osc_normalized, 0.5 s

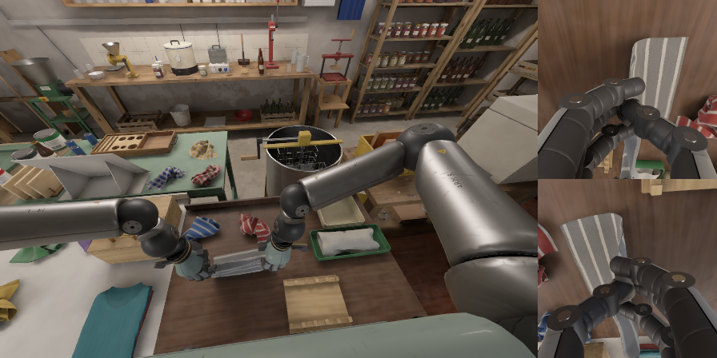R 348 -36 152, 0 20 -98, -100 0 0, 0, tips 0 -6 145, 23 -5 144, 0 10 149, -23 -5 144. L 345 172 155, 0 -21 -98, 100 -1 0, 0, tips 0 4 144, 23 5 144, 0 -9 150, -23 4 144. Base. Camera 135 -8 782, 68 -8 -73, -11 -99 0

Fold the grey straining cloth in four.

[-0.199, -0.002, -0.176, -0.004, -0.021, -0.001, 1.00, 0.000, 0.000, 0.000, 0.000, 0.000, 0.000, 0.000, 0.000, 0.000, 0.000, 0.000, 0.000, -0.199, 0.001, -0.175, -0.003, -0.027, -0.001, 1.00, 0.000, 0.000, 0.000, 0.000, 0.000, 0.000, 0.000, 0.000, 0.000, 0.000, 0.000, 0.000, 0.000, 0.000, 0.000]
